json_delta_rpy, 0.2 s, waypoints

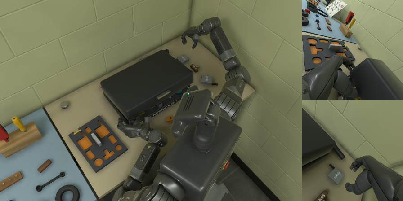R 417 -662 127, 0 0 -100, 99 -11 1, 44, tips 15 17 124, 24 76 125, 7 76 125, -10 40 66, -21 39 59. L 417 -88 71, 73 -58 -36, -58 -80 12, 57, tips 15 -6 122, 24 -78 125, 6 -79 125, -10 -41 64, -22 -39 59. Base. Camera -101 427 1268, 33 -46 -82, -81 -59 0

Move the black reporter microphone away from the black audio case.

{"right": {"position": {"x": 0.4, "y": -0.3, "z": -0.3}, "rotation": {"roll": -0.2, "pitch": 0.4, "yaw": -0.6}, "grip": 0.45, "thumb": {"thumb_x": 0.3, "thumb_y": 0.1, "thumb_z": 0.1}, "middle": {"middle_x": 0.0, "middle_y": 0.1, "middle_z": 0.3}, "ring": {"ring_x": -0.1, "ring_y": 0.0, "ring_z": -0.3}, "little": {"little_x": 0.2, "little_y": -0.1, "little_z": 0.0}}, "left": {"position": {"x": -8.8, "y": 0.8, "z": -17.0}, "rotation": {"roll": 1.3, "pitch": 5.0, "yaw": -0.5}, "grip": 0.54, "thumb": {"thumb_x": 2.0, "thumb_y": -6.1, "thumb_z": 1.1}, "index": {"index_x": 0.0, "index_y": -0.1, "index_z": -0.1}, "middle": {"middle_x": 0.1, "middle_y": -0.5, "middle_z": 0.1}, "ring": {"ring_x": 0.0, "ring_y": 0.0, "ring_z": 0.2}, "little": {"little_x": 0.2, "little_y": 0.0, "little_z": 0.0}}, "base": {"forward": 0.1, "left": 0.2, "turn_left": 0.0}}
